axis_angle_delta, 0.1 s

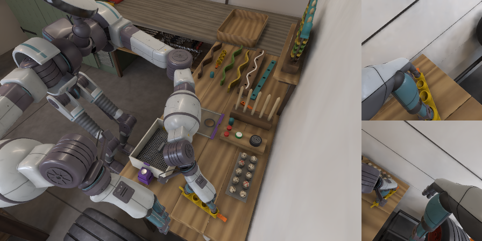R 751 -484 283, -1 0 -100, 100 0 -1, 119, tips 21 -14 152, 30 130 154, 6 130 155. L 863 -308 29, 0 1 -100, -98 18 1, 70, tips 22 4 153, 21 -120 154, 9 -54 93. Base. Camera 930 -586 880, -29 56 -78, 90 44 -2

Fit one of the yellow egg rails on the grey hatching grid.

right position: 0.0 0.0 0.0; thumb: 0.0 0.0 0.0; middle: 0.0 0.0 0.0
left position: 0.0 0.0 -0.1; rotation: -0.11 -0.95 -0.29 0.1; gripper: 6.9; thumb: 0.0 -0.2 0.0; index: 0.0 0.2 0.0; middle: 0.0 0.0 0.0
base: 0.0 0.0 0.0
